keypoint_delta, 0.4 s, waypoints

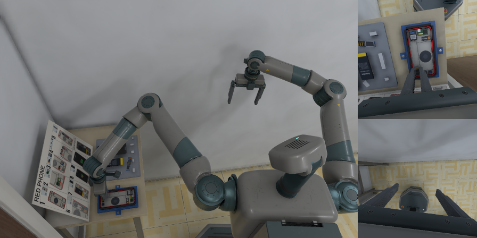R 371 936 933, 0 100 0, 100 0 -2, 128. L -303 1191 529, 0 100 0, 17 0 -98, 15. Base. Camera 1225, 3 76 65, 100 -4 0

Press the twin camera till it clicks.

R500500500500500500500500500 L501499500501501485497501515 B500500500
